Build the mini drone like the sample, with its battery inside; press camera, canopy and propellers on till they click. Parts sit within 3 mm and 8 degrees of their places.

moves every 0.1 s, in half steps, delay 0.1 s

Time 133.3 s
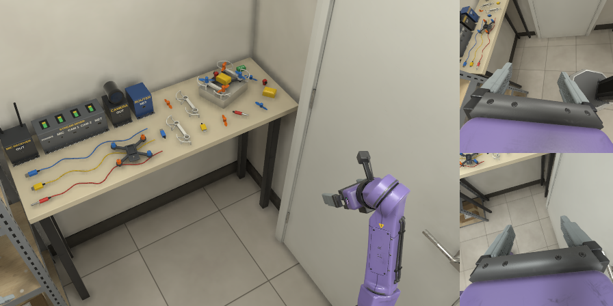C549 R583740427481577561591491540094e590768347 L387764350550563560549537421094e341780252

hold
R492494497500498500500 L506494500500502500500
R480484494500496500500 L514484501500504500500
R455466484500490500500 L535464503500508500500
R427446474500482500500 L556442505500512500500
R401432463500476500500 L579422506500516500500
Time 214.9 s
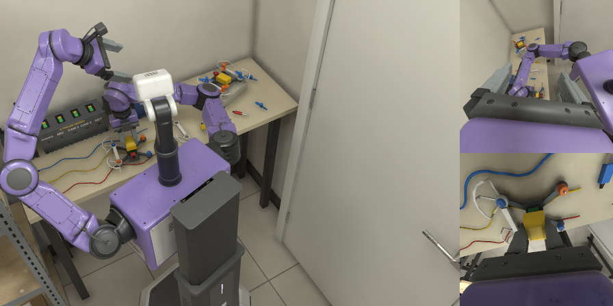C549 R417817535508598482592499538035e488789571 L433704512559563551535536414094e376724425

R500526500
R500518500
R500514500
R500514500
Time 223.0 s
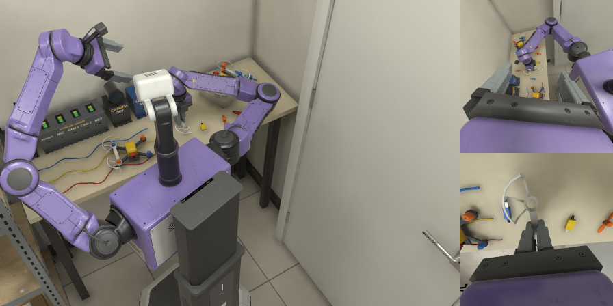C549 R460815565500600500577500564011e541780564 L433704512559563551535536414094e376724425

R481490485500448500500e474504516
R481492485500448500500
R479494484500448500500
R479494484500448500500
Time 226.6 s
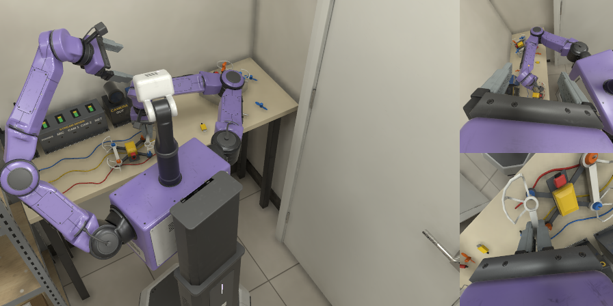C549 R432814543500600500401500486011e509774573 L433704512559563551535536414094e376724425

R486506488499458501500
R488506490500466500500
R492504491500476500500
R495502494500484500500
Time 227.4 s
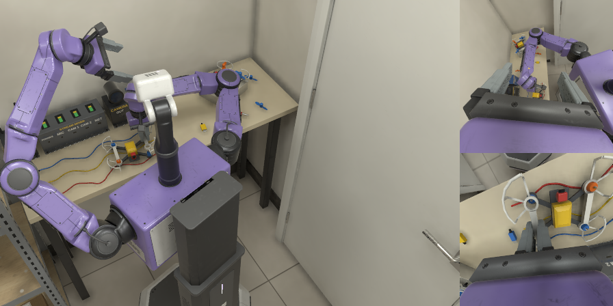C549 R429815541500600500407500462011e506773573 L433704512559563551535536414094e376724425

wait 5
R500512500
R500524500
R500532500
R501530499
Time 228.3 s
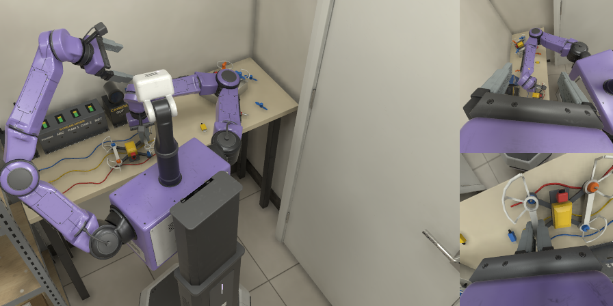C549 R429817541500600500407500462011e506774574 L433704512559563551535536414094e376724425

R501522499
R501516499
R500516500
R500520500
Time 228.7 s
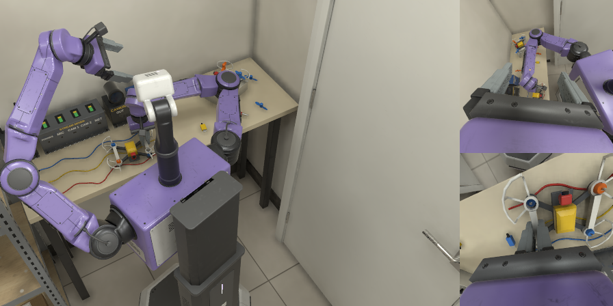C549 R429821541500600500407500462011e506776574 L433704512559563551535536414094e376724425

R500526500
R500526500
R500518500
R500510500
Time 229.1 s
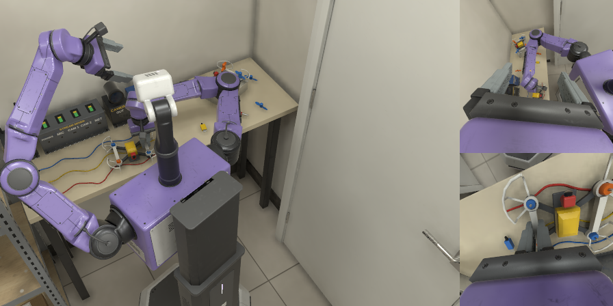C549 R429825541500600500407500462011e506777574 L433704512559563551535536414094e376724425

hold
hold
hold
R500500500500500500515
R500498500
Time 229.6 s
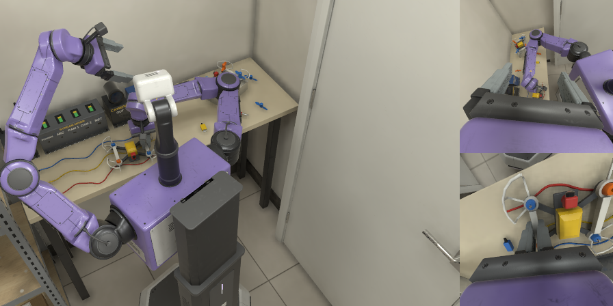C549 R429825541500600500407500462013e507778574 L433704512559563551535536414094e376724425

hold
hold
hold
hold
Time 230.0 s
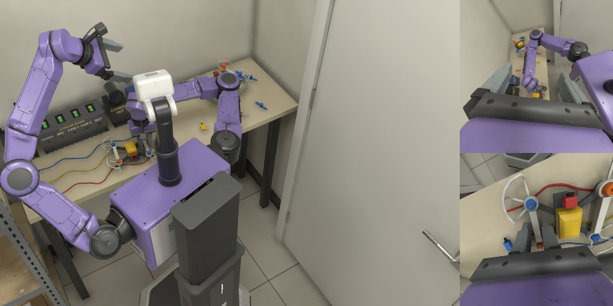C549 R429825541500600500407500462026e507777574 L433704512559563551535536414094e376724425

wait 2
R500490500e497504500
R500480500
R500462500
R504450502500500500534
R520438519500508500500
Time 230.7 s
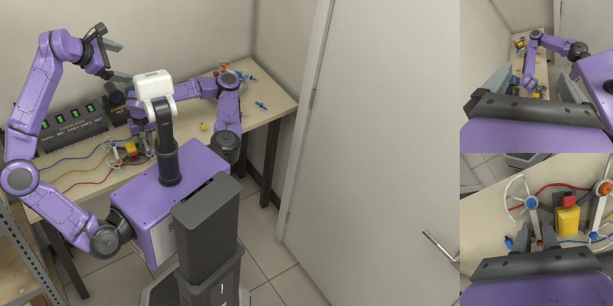C549 R429821541500600500407500462026e506776574 L433704512559563551535536414094e376724425

R542436543500518500500
R568444571500530500500
R586454590500538500500
R596464602500542500500
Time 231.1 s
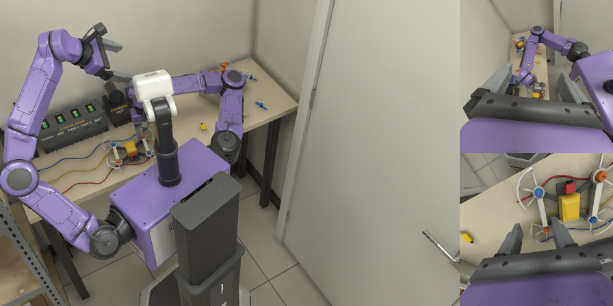C549 R436812548499600500404499472060e517773572 L433704512559563551535536414094e376724425

R603470606501544499500
R605474608501546499500
R605476608500546497500
R605478608499546499500
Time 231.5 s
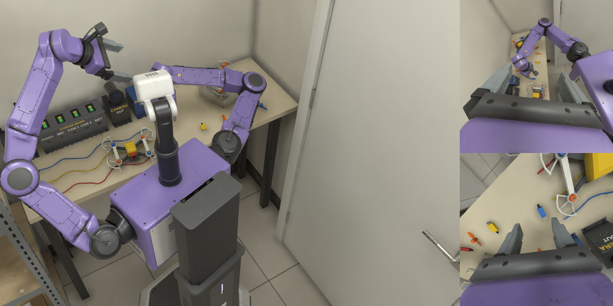C549 R452807565499600500400499495060e535774567 L433704512559563551535536414094e376724425

R606480609499546499500
R605482610501546499500
R605482610501546499500
R605484610501546499500
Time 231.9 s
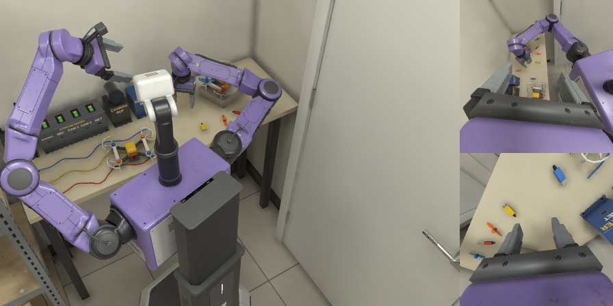C549 R468804582499600500402499520060e546777561 L433704512559563551535536414094e376724425

R605484610501546499500
R607486610500546497500
R607488610500546497500
R607488610500546497500
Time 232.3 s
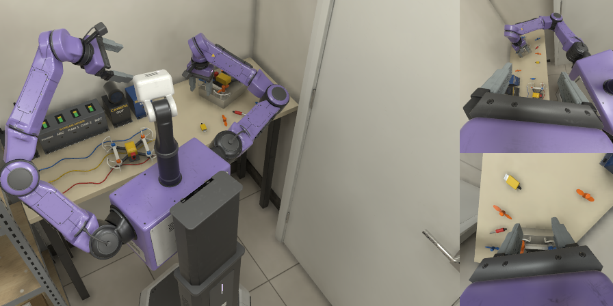C549 R485801599499600500410500544060e551779558 L433704512559563551535536414094e376724425

R605490610501546499500
R605490610501546499500
R606492612503546497500
R607492610503546497500
